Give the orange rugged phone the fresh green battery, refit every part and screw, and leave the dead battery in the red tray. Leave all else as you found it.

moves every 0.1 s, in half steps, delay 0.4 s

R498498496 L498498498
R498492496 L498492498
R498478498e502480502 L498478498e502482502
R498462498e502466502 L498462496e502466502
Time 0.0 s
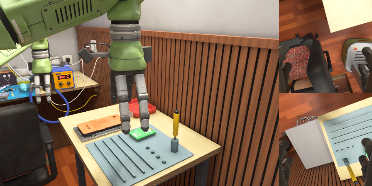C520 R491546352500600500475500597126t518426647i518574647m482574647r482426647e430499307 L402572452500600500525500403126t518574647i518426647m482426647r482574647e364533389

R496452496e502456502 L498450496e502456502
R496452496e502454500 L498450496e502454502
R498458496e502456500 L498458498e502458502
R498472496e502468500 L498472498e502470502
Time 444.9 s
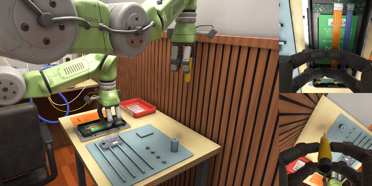C520 R532539407500600500461500408011t519486630i518513631m482506630r482494630e487504351 L470595426500600500447500585000t518508630i518494630m482494629r482507629e404542387

Ri507486492 L496526498
Ri507486492 L496508498
Ri507486492 L496490498
Ri507486492 L496472498
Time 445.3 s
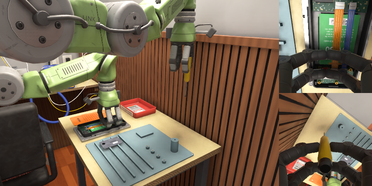C520 R532539406500600500461500408011t519486630i518513631m482506630r482494630e487504351 L470596426502600500447501585000t518508630i518495628m482495628r482507629e404542387

Ri507486492 L496462498m500501500
Ri507486492 L496474496
Ri507486492
Ri507486492 L498498498500500500500m500502499
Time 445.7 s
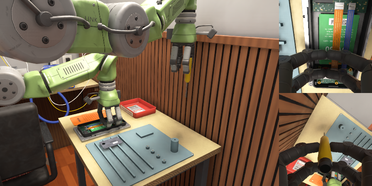C520 R532539407500600500461500408011t519486630i518513631m482506630r482494630e487504351 L470595426500600499447501585000t518508630i518494629m482494629r482507629e404542387

Ri507486492
Ri507486492
Ri507486492
Ri507486492
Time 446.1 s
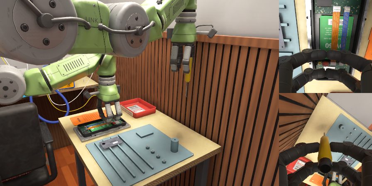C520 R532539407500600500461500408011t519486630i518513631m482506630r482494630e487504351 L470590426500600500447500585000t518508630i518494630m482494630r482507630e404541387

Ri507486492
Ri507486492 L498502498
Ri507486492 L498514498
Ri507486492 L498524498i500502499
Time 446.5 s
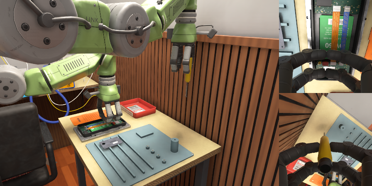C520 R532539407500600500461500408011t519486630i518513631m482506630r482494630e487504351 L470591426500600500447500585000t518508630i518494630m482494630r482507630e404541387

Ri507486492 L500520498
Ri507486492 L500514500t500498499r500497499
Ri507486492 L498514498
Ri507486492 L498514498
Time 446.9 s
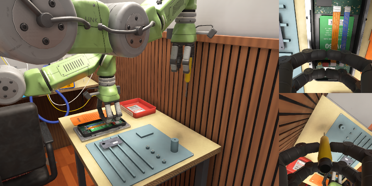C520 R532539407500600500461500408011t519486630i518513631m482506630r482494630e487504351 L470592426500600500447500585000t518508630i518494630m482494630r482507630e404542387

Ri507486492 L496520498
Ri507486492 L496526498r500498500
Ri507486492 L496534498i500502500
Ri507486492 L496538498
